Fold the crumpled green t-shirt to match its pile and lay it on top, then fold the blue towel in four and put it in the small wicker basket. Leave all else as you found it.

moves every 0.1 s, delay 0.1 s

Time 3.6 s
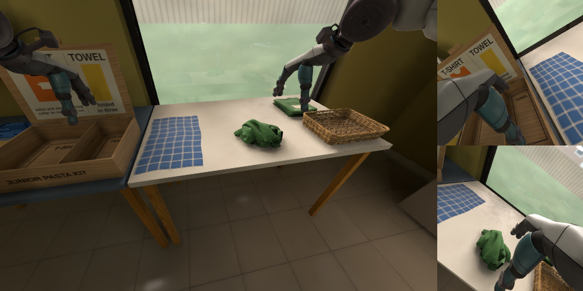C539 R564546374501600500469501595119t521486652i530630654m506630655e652476267 L391546355499600501531501405119t522514652i530370654m506370654e350552245 E482539

hold
E509499
E531496
E562491
E595486
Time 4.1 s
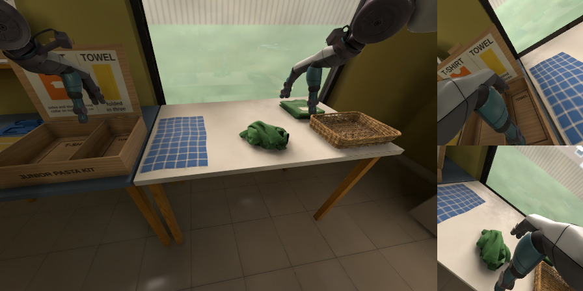C538 R580546366501600500479501598119t521486652i530630654m506630655e655477250 L406547366499600501521501402119t522514652i530370654m506370654e353552261 E488538

E623482
E640480
E644479
E635481
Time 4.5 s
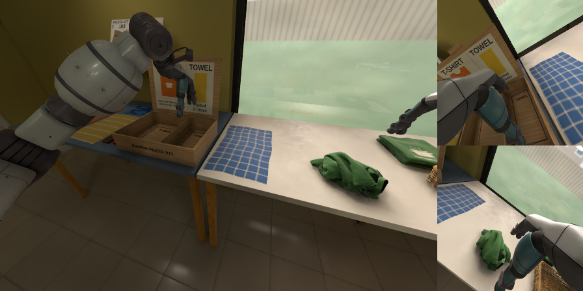C534 R635548313501600499527501596119t521486652i530630654m506630655e649479175 L481548393500600501473501404119t522514652i530370654m506370654e386554324 E515534

E614484
E582488
E547493
hold
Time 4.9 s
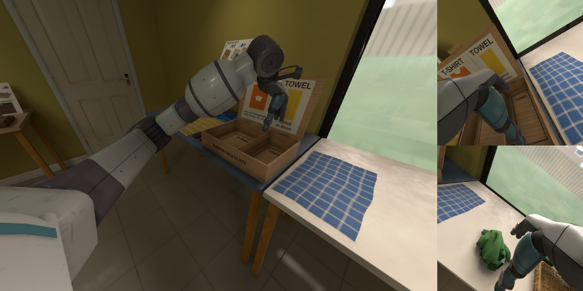C530 R661550238500600499569501572119t521486652i530630654m506630655e608480110 L562550381500600501431501428119t522514652i530370654m506370654e446556365 E543530

hold
hold
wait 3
E497500
E483501
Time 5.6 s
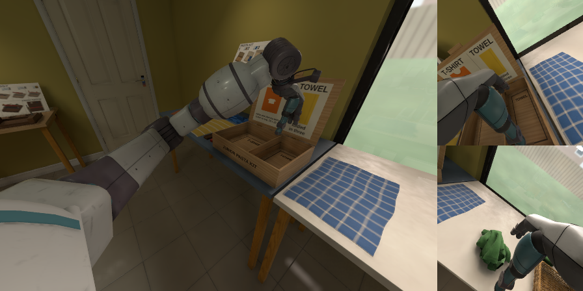C530 R661550233500600499571501571119t521486652i530630654m506630655e605480107 L566550379500600501429501430119t522514652i530370654m506370654e450556366 E545530

E459502
E429504
E399505
E373507
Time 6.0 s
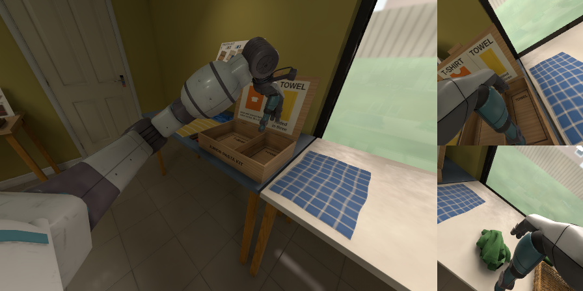C531 R656550264500600499556501583119t521486652i530630654m506630655e626480129 L535550389500600501444501417119t522514652i530370654m506370654e423556354 E534531

E354508
E341508
E336508
E339508
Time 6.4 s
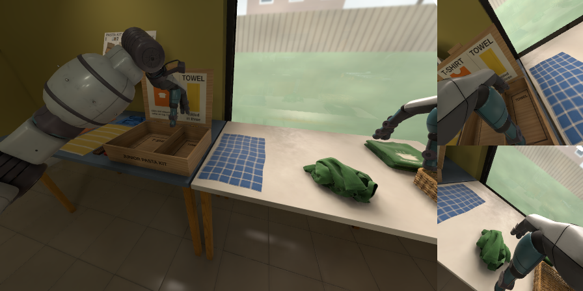C532 R603549349501600499497501600119t521486652i530630654m506630655e657479222 L432549379500600501503501400119t522514652i530370654m506370654e362555285 E498532

E351508
E370507
E395506
E425504
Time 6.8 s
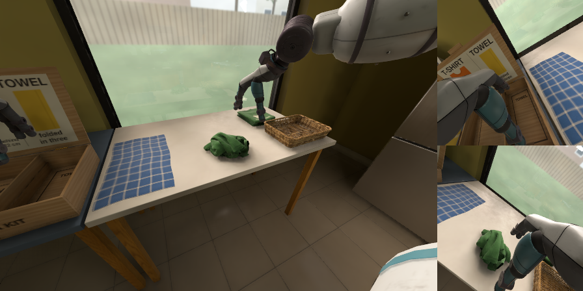C534 R510548386501600500438501579119t521486652i530630654m506630655e629479315 L353548309499600500562501421119t522514652i530370654m506370654e353554192 E462534

E457502
hold
hold
hold
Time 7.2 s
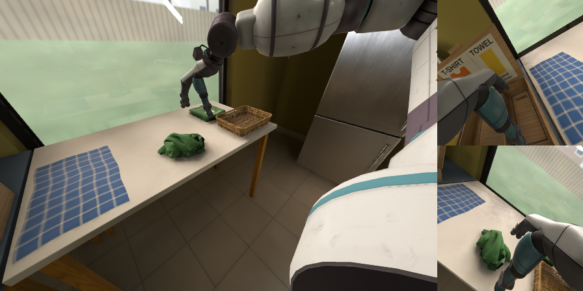C535 R478548385501600500424501565119t521486652i530630654m506630655e608478339 L340548279499600500576501435119t522514652i530370654m506370654e362554164 E451535

hold
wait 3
B501498500
B502494499
B503490498
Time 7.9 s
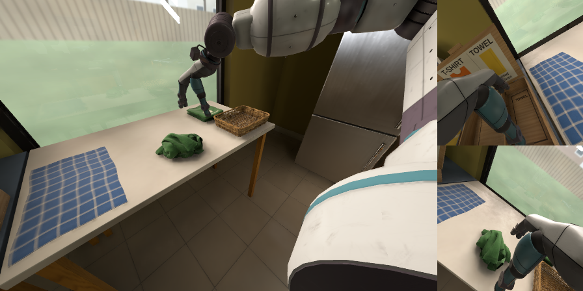C535 R477548385501600500424501565119t521486652i530630654m506630655e608478340 L339548278499600500576501435119t522514652i530370654m506370654e363554164 E450535

B505486497
B506483496
B507479496
B509476496
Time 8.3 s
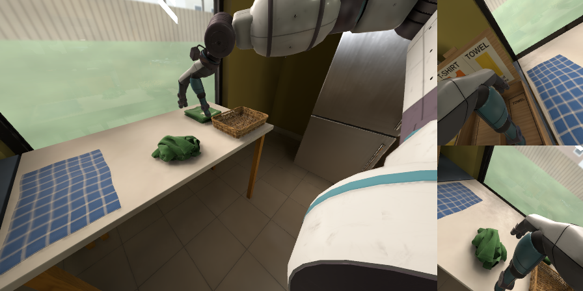C535 R477548385501600500424501565119t521486652i530630654m506630655e608478340 L339548278499600500576501435119t522514652i530370654m506370654e363554163 E450535

B510473495
B510471494
B511468494
B512466493
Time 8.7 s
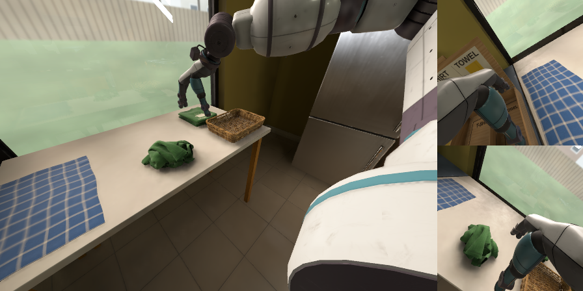C535 R477548385501600500424501565119t521486652i530630654m506630655e609478341 L339548278499600500576501435119t522514652i530370654m506370654e363554165 E450535

B513464493
B513463493
B513462493
B513461492
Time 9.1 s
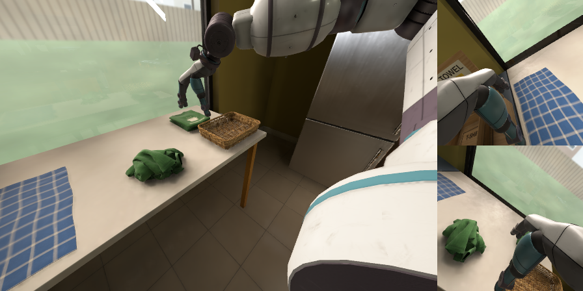C535 R477548385501600500424501565119t521486652i530630654m506630655e609478341 L339548278499600500576501435119t522514652i530370654m506370654e363554165 E450535

B513461492
B514462493
B514462493
B513463493
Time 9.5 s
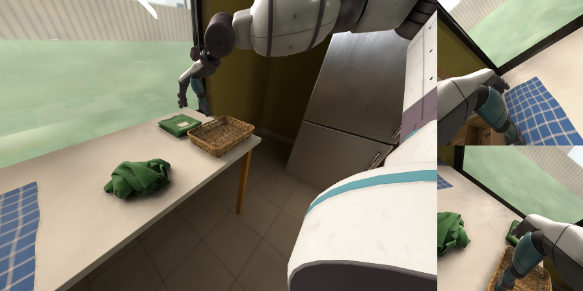C535 R477548385501600500424500565119t521486652i530630654m506630655e607478340 L339548278499600500576501435119t522514652i530370654m506370654e362554163 E450535

B512465493
B511467493
B511468494
B510471495
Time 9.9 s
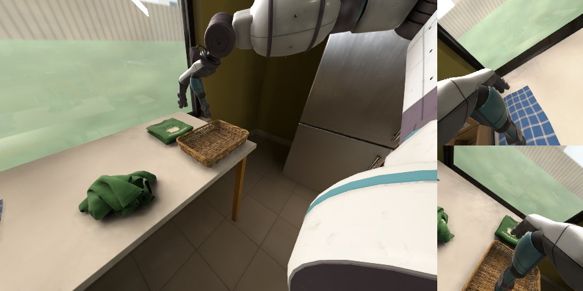C535 R477548385501600500424501565119t521486652i530630654m506630655e607478339 L339548278499600500576501435119t522514652i530370654m506370654e362554162 E450535

B509474495
B508477495
B507480496
B506483497
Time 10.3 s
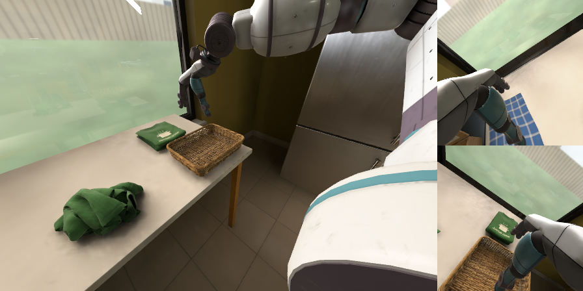C535 R477548385501600500424501565119t521486652i530630654m506630655e608478339 L339548278499600500576501435119t522514652i530370654m506370654e363554162 E450535

B505487498
B503491498
B502495499
hold
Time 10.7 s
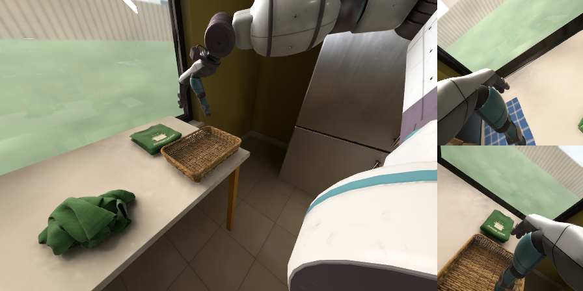C535 R477548385501600500424501565119t521486652i530630654m506630655e608478339 L339548278499600500576501435119t522514652i530370654m506370654e363554162 E450535

hold
hold
hold
hold
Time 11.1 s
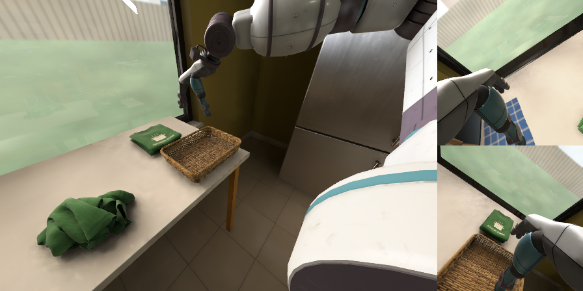C535 R477548385501600500424501565119t521486652i530630654m506630655e608478340 L339548278499600500576501435119t522514652i530370654m506370654e363554163 E450535

hold
E513500
E539500
E574500
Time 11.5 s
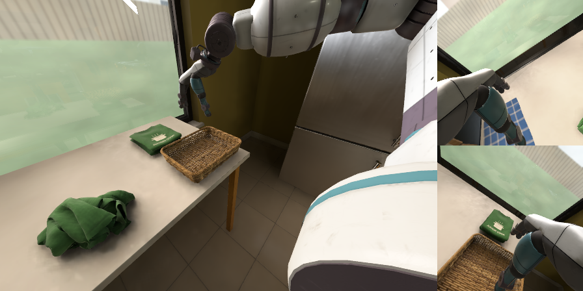C535 R481548385501600500425501567119t521486652i530630654m506630655e610478337 L341548282499600500575501433119t522514652i530370654m506370654e361554166 E452535

E605500
E626500
E631500
E620500
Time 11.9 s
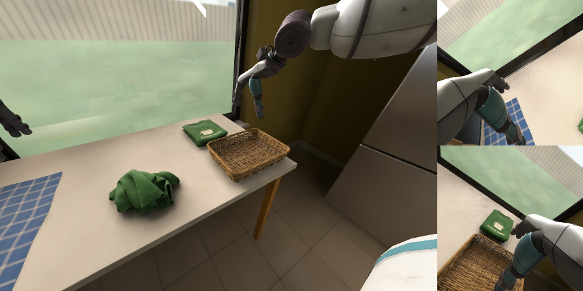C535 R551548378501600500461501592119t521486652i530630654m506630655e648478279 L380548344499600501539501408119t522514652i530370654m506370654e349554231 E477535

E593500
E557500
hold
hold
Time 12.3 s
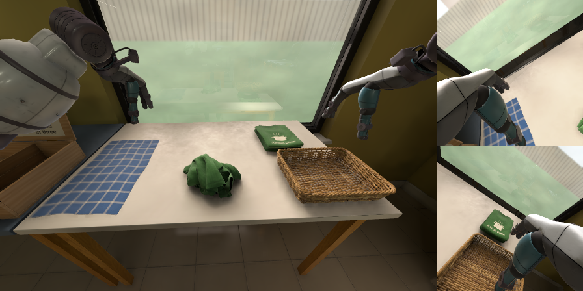C535 R603548349501600499497501600119t521486652i530630654m506630655e657478222 L432548379500600501503501400119t522514652i530370654m506370654e362554285 E498535

hold
hold
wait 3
R500501500 L500501500
Re500497501 Le499498498
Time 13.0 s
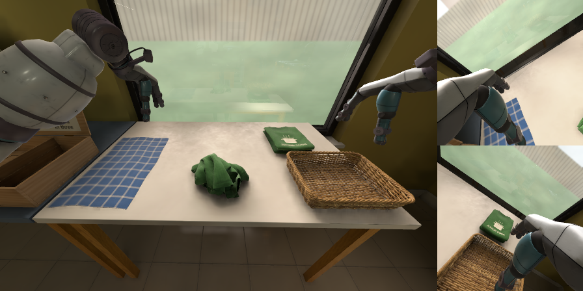C535 R607548345501600499500501600119t521486652i530630654m506630655e657478217 L437548382500600501500501400119t522514652i530370654m506370654e364554290 E500535

Re500493502 Le499496497
Re500491502 Le499494495
Re501490503 L500502500e498493494
R500502500e501488503 Le498492494
